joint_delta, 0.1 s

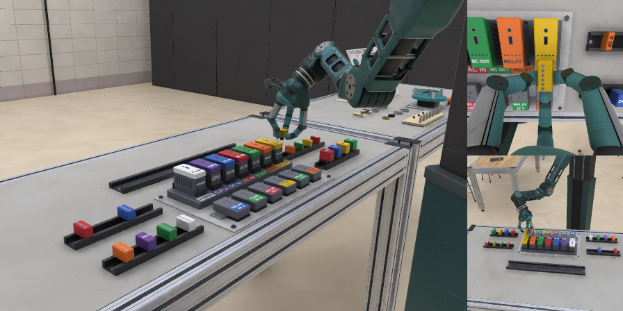R joints 7 36 70 48 -101 87, 601 43 915, 18 12 -98, 9 -99 -11, 15, tips 0 -17 151, 15 9 152, -11 7 149. Torso joints 716. Base. Camera -532 512 1245, 91 -26 -31, -27 -96 2

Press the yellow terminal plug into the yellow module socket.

R479554402499548477499t500527483i467481473m526485480 B500500500
